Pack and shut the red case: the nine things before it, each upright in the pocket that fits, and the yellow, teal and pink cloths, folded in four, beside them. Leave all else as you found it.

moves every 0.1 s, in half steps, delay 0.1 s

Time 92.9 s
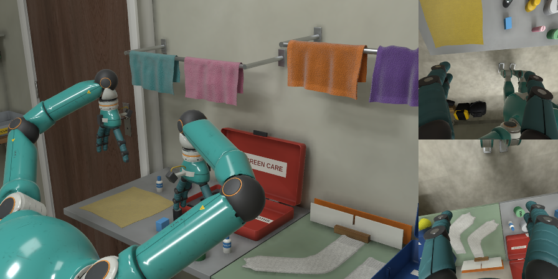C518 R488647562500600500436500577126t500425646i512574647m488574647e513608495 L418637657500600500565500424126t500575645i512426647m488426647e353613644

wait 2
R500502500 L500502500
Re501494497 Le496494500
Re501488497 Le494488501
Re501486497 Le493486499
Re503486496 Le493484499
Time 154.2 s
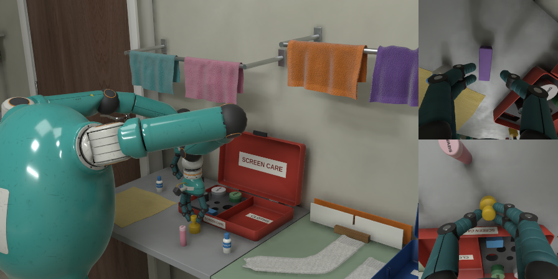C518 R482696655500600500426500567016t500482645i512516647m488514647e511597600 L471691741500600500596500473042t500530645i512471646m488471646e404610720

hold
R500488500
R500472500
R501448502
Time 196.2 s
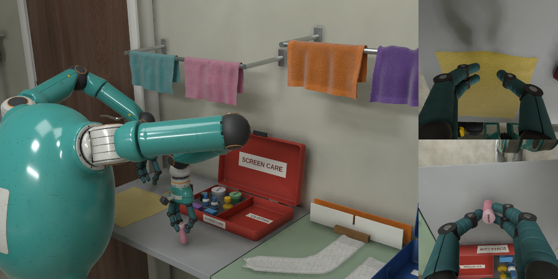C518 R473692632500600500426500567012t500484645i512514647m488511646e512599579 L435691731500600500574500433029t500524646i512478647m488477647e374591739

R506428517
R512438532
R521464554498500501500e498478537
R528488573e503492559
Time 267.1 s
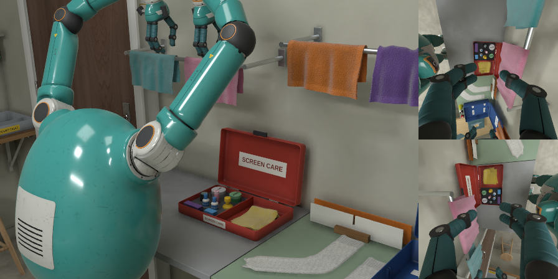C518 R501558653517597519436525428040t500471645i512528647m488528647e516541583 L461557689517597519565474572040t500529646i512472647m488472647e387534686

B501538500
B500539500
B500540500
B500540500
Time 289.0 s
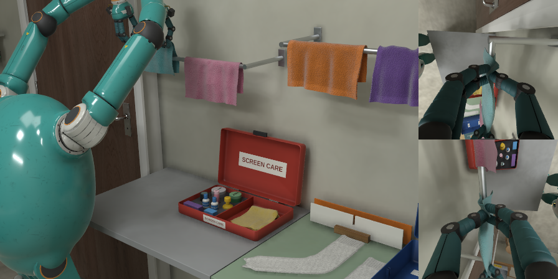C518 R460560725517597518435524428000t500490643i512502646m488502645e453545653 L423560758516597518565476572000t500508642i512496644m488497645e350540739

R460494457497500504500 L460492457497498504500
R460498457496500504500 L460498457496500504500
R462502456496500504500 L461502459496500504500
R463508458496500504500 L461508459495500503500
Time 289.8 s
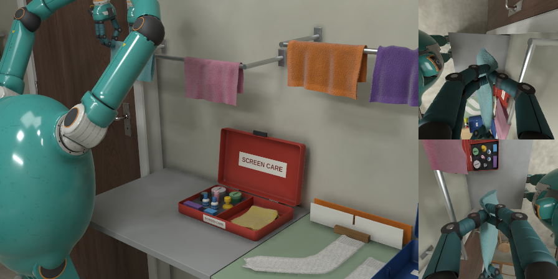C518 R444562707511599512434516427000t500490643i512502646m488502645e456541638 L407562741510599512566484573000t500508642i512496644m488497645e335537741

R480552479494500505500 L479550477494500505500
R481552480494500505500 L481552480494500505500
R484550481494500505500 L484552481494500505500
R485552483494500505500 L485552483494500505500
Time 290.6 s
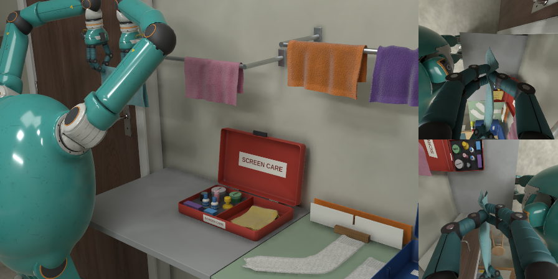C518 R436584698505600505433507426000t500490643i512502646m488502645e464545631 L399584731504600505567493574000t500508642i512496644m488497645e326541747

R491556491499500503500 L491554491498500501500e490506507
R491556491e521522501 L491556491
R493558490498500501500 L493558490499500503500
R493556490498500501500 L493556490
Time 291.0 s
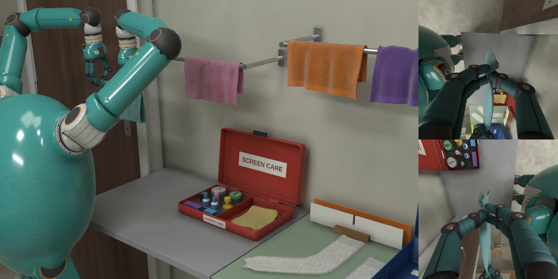C518 R433596696503600504433505426000t500490643i512502646m488502645e468549630 L396596729503600504567495574000t500508642i512496644m488497645e324543750

R493558490 L493558490498500501500
R491556491499500503500 L491556491496500502500
R491556491e508512503 L491556491
R493558490498500501500e508512503 L493556490
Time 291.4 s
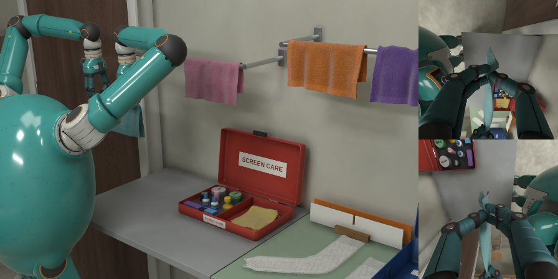C518 R432607694503600503433504426000t500490643i512502646m488502645e472554630 L395607727502600503567496574000t500508642i512496644m488497645e324545752

R490556489496500502500e508512507 L493558490498500501500
R491554491 L493556490
R493560490 L491560491
R493556490499500503500 L491556491498502501500
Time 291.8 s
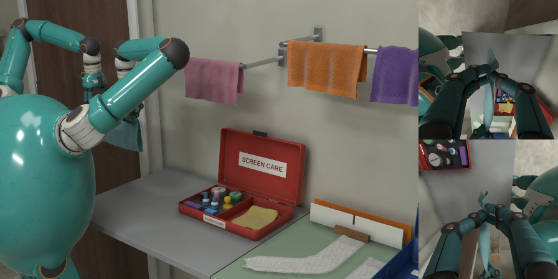C518 R429622691502600501433502426000t500490643i512502646m488502645e473556632 L393622725501600502567498574000t500508642i512496644m488497645e326548755

R491556491 L493556490e516508505
R491558491 L493556490498500501500
R491558491e505514515 L491556491
R491558491498500501500e508516516 L491558491498500501500
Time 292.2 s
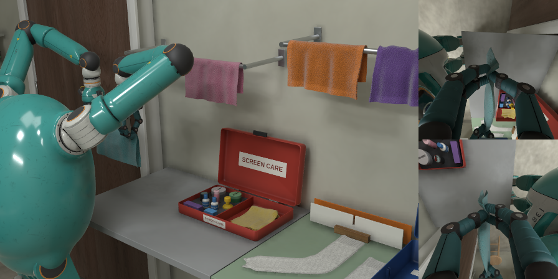C518 R428633690500600501433501426000t500490643i512502646m488502645e476561634 L391632723500600501568499574000t500508642i512496644m488497645e330550756

R493556490e507520519 L493558490
R493556490e507520519 L493558490
R494558492e506522521 L493556490
R492556493e507524523 L492556493
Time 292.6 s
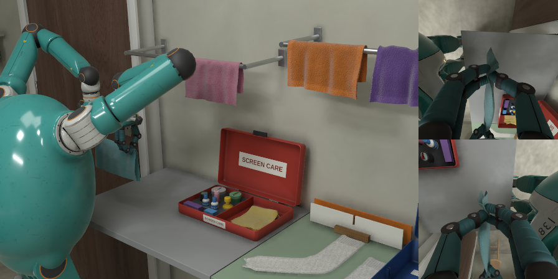C518 R426647687500600500433500426000t500490643i512502646m488502645e477565639 L389647721500600500567500574000t500508642i512496644m488497645e335553758

R492556493e505526527 L494558492
R493558490e505526524 L493558490
R494552492e505526522 L494552492
R494548492e505526522 L494548492
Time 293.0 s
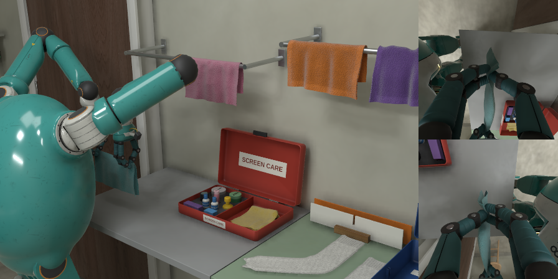C518 R424658686500600500433500426000t500490643i512502646m488502645e478570644 L388658719500600500567500574000t500508642i512496644m488497645e342557759

R495540494e504524521 L495540494
R496530496e503518514 L496530497
R496520497e502512508 L496520497
R497512499e501508506 L496512497
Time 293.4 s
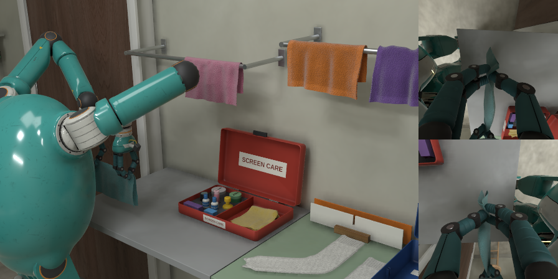C518 R423668684500600500433500426000t500490643i512502646m488502645e479575649 L386667717500600500567500574000t500508642i512496644m488497645e348562760

R500506500e501502502
L500502500
R500498500
hold
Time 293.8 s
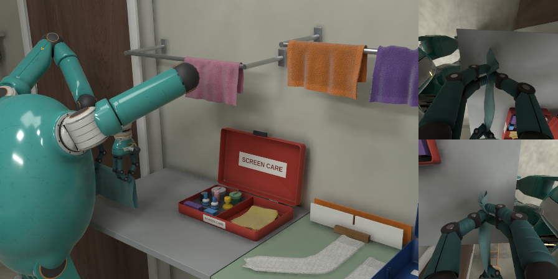C518 R423670684500600500433500426000t500490643i512502646m488502645e479577649 L386670717500600500567500574000t500508642i512496644m488497645e349562760

hold
hold
hold
hold
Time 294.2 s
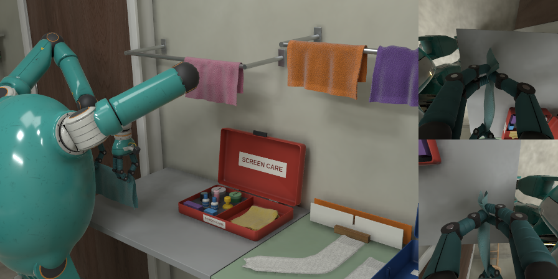C518 R423670684500600500433500426000t500490643i512502646m488502645e479576649 L386669717500600500567500574000t500508642i512496644m488497645e349562760

hold
R501504502 L501504502
R504508504 L504508504
R509514509501500502500 L509516509
R511520512 L511520512
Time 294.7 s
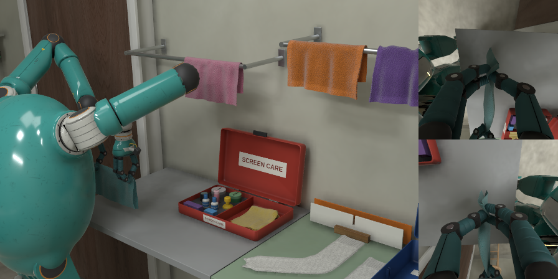C518 R423671684500600500433500426000t500490643i512502646m488502645e479577650 L386670718500600500567500574000t500508642i512496644m488497645e350563760

R512524514 L512524514
R512524514 L512524514
R513522516 L514524515
R514522515 L514522515
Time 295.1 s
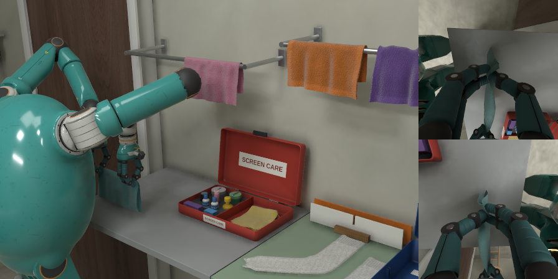C518 R426676688500600500433500426000t500490643i512502646m488502645e480581650 L389676721500600500567500574000t500508642i512496644m488497645e352567762

R515522517 L514522515
R516520519 L515520517502500499500
R516520519 L516520519
R518518518 L516518519
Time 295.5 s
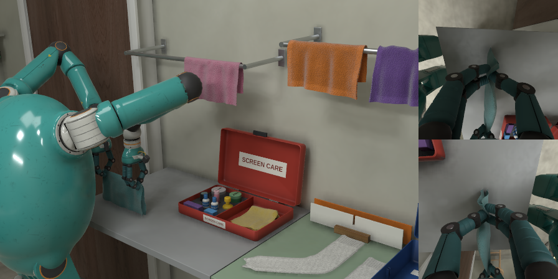C518 R429681691500600500433500426000t500490643i512502646m488502645e480584652 L393680724500600500567500574000t500508642i512496644m488497645e354571763

R515518517 L516518519
R515518517 L516518519
R516520519 L516520519e510512502
R516518519 L515520517e508512503
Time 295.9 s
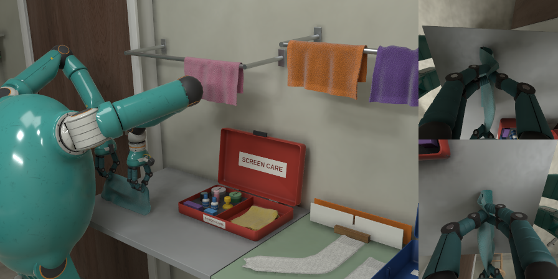C518 R433685695500600500433500426000t500490643i512502646m488502645e481588652 L396685729500600500567500574000t500508642i512496644m488497645e355575764

R518518518 L516518519e508514503
R518518518e498506505 L516516519
R515520517 L515520517
R516518519 L518518518
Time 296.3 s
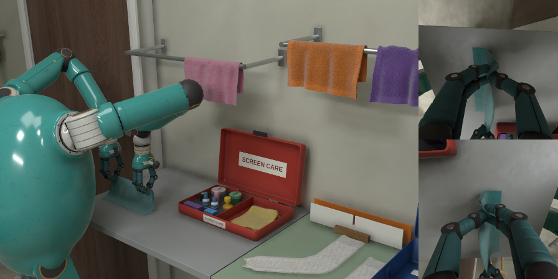C518 R436689699500600500433500426000t500490643i512502646m488502645e481590654 L399688732500600500567500574000t500508642i512496644m488497645e357578764

R516520519 L516520519
R516518519 L516518519
R516518519 L515520517
R516520519 L516520519
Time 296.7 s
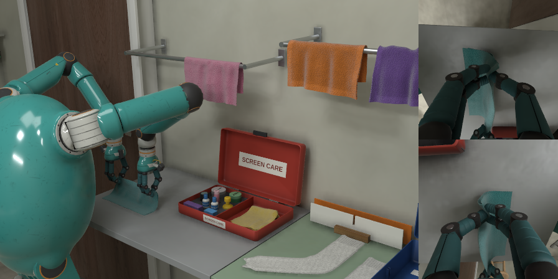C518 R440693703500600500433500426000t500490643i512502646m488502645e481593655 L403693737500600500567500574000t500508642i512496644m488497645e359582765

R515520517 L516520519
R515518517 L516518519
R518518518 L515518517
R516520519 L515520517
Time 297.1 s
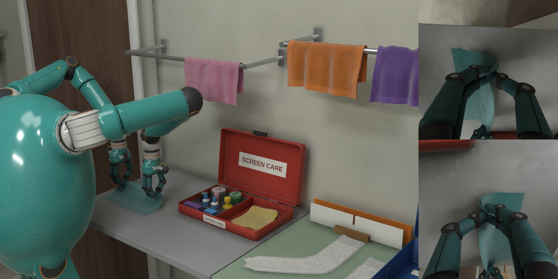C518 R444697707500600500433500426000t500490643i512502646m488502645e480597657 L407697741500600500567500574000t500508642i512496644m488497645e360586766

R516520519 L518520518
R516518519 L516520519
R516516519 L516516519
R515516517 L514514515
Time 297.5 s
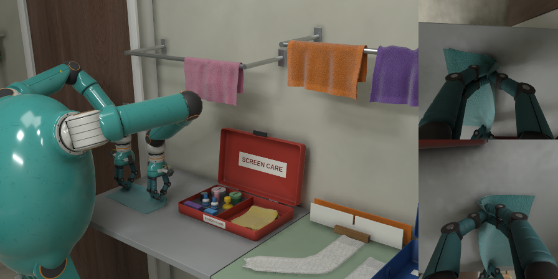C518 R448702711500600500433500426000t500490643i512502646m488502645e480601659 L410701745500600500567500574000t500508642i512496644m488497645e361591766

R511512512 L511512512
R506506508 L508508507
R504502504
L501502502
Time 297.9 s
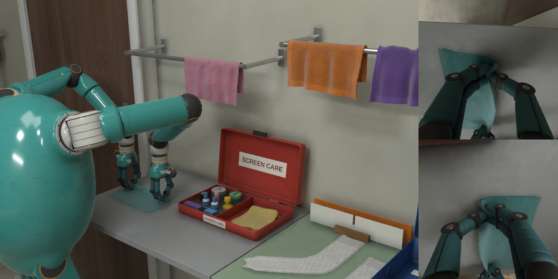C518 R450704713500600500433500426000t500490643i512502646m488502645e479603660 L413703747500600500567500574000t500508642i512496644m488497645e362594766

hold
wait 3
L503500501t500485493
R501500502t500513494i500491495m500491495 L503500501498498501500t500490496i500508497m500508496
R502500504t500503499i500503499m500503499 L503500501t500499500i500498500m500497500
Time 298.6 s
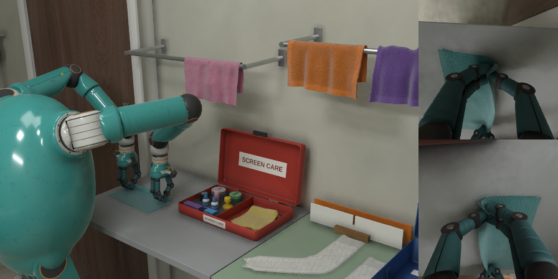C518 R450704714500600500433500426000t500490643i512502646m488502645e479603660 L413704747500600500567499574000t500508642i512496644m488497645e362594766

R502500504t500496502i500511501m500511501 L502500504t500506503i500491502m500490502
R502498504t500495502i500511501m500511501 L502498504t500508503i500490502m500489502
R504496503t500491502i500513501m500513501 L504494503t500510502i500489501m500489501
R504492504t500495501i500507501m500506501 L504492504t500505501i500494501m500494500
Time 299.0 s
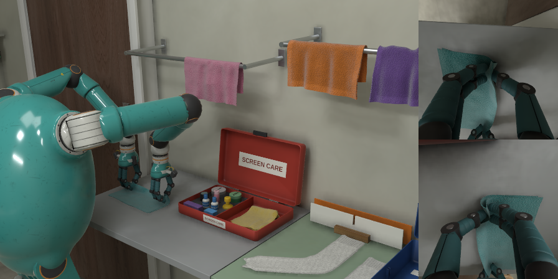C518 R450704714500600500433500426002t500489644i512508646m488508645e479603660 L413703747500600500567500574002t500511644i512491646m488491646e362594766

R504490504t500494500i500506500m500506500e499488503 L504490504t500505500i500495500m500495500
R502490504t500496500i500504500m500504500 L502488504t500504500i500496500m500496500
R501484502 L502484504
R503478501t500497500i500503500m500503500 L504478503t500503500i500497500m500497500
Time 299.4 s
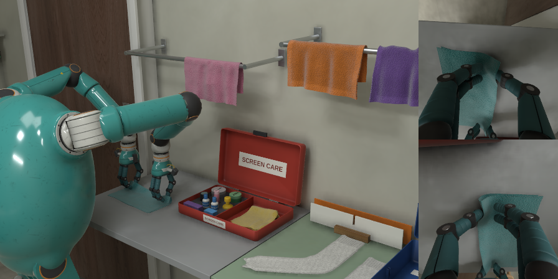C518 R451702715500600500433500426020t500481645i512518647m488518646e479601660 L414701748500600500567500574021t500520645i512482647m488482647e362593766

R501476502 L503476501
R500478500i500502500 L500476500
R500480500 L500482500i500499500
R500486500 L500488500
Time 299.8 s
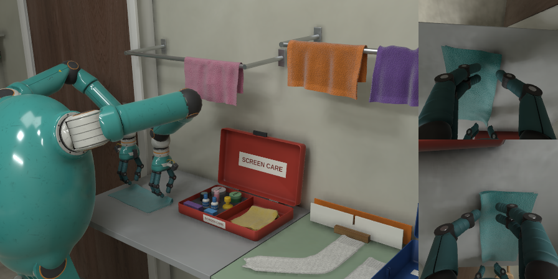C518 R451698715500600500433500426026t500478645i512521647m488521646e480599659 L415697749500600500567500574026t500522645i512479647m488479647e360590767

L500494500
hold
hold
R496496497500504500500m500501500 L503496501500504500500m500499500
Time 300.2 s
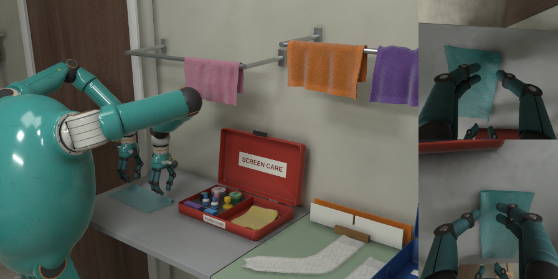C518 R451695715500600500433500426026t500478645i512522647m488521646e480597659 L414695749500600500567500574026t500522645i512479647m488479647e360589767

R489492492500510500500t500499500i500501500m500502500 L504492500500510500500t500501500i500499500
R479486486502518499500 L509486500500520500500m500499500
R470482481501526502500t500498500i500502500m500502500 L511482499499528498500t500502500i500498500m500498500
R466480481501530502500 L513480498499530498500e500490496
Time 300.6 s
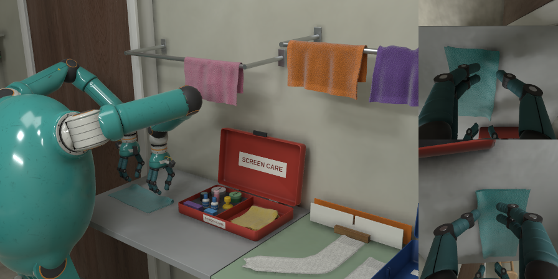C518 R449694714500600501427501431028t500477645i512522647m488522646e480596658 L416693749500600500573500569028t500523645i512478647m488478647e360589767

R463482481500532500500t500498500i500502500 L514482497499532498500t500502500i500498500m500498500
R462484483500532500500m500501500 L517484494500534500500
R464490487501534502500m500501500e494486510 L513490491498534501500m500499500
R468492494501534502500t500499500 L514492488500532500500t500501500i500499500m500499500
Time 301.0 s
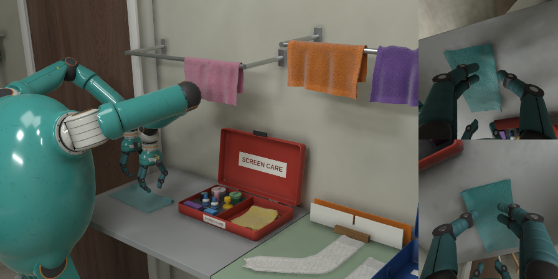C518 R441690710500600501413501450032t500475645i512524647m488524646e479593658 L419689748501600499587500549032t500525646i512476647m488476647e360587766

R470496495500532500500t500499500i500501500m500501500 L513494487500532500500t500501500i500499500m500499500
R471496497500532500500m500501500 L514496484500534500500
R470500497500534500500t500499500i500501500m500501500 L513500482500534500500t500501500i500499500m500499500
R469500500500534500500i500501500m500501500 L515500481499532498500
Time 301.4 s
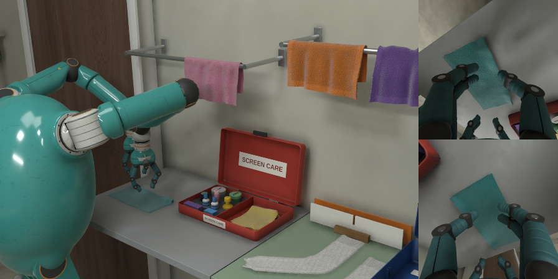C518 R434688708500600502404501473034t500474645i512525647m488525646e477591661 L422688745500600498597500526034t500526646i512475647m488475647e362588765

R469500500501532502500t500499500i500501500m500501500 L516500483499532498500t500501500i500499500m500499500
R470500499501532502500t500499500i500501500m500501500 L513500482500532500500t500501500i500499500m500499500
R470502499500534500500t500499500i500501500m500502500 L513500482500532500500t500501500i500499500m500498500
R471502501500534500500t500499500i500501500m500501500e482498522 L513502482500534500500t500501500i500499500m500499500
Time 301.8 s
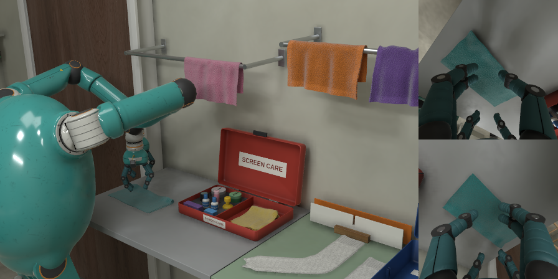C518 R427688708500600503400500498036t500473646i512526647m488526646e475592664 L425688741500600498600500501036t500527646i512474647m488474647e365590764

R473502505500534500500 L511504481498534501500
R479502508500532500500 L509504482500532500500
R484504508501532502500 L509504482501532502500
R488504511502534504500 L509504482501532502500
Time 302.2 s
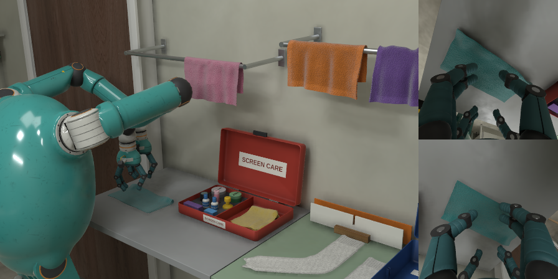C518 R422689709501600502403500523037t500472646i512527647m488527647e472592669 L427688737499600498597500476037t500528646i512473647m488473647e368592762

R488506513501534502500 L510504484501532502500
R489506514501532502500 L508506485501534502500
R491506513501532502500 L507506483501534502500
R493506513501532502500 L506506481501532502500
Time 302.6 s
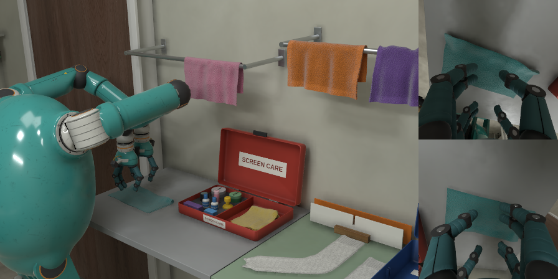C518 R419690712500600503412499547037t500472646i512527647m488527647e470594671 L429689734497600499588502453037t500528646i512473647m488473647e371594760

R493506513501530502500 L507506483501528502500
R494504510501522502500 L505504488500522500500
R496504506501514502500 L504504494500514500500
R497502504 L501502497
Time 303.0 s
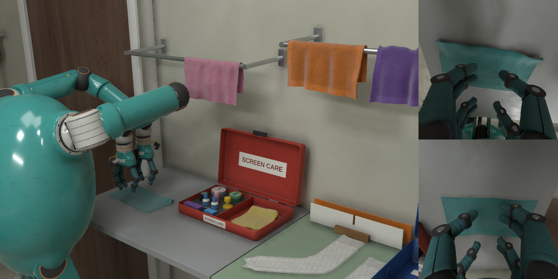C518 R418691714500600503423498564037t500472646i512527647m488527647e469596673 L431690730496600500577503436037t500528646i512473647m488473647e374596758

hold
hold
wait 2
R501504502 L501504502
R502508504t500499500i500501500m500501500e496498504 L501508502500502500500t500501500i500499500m500499500
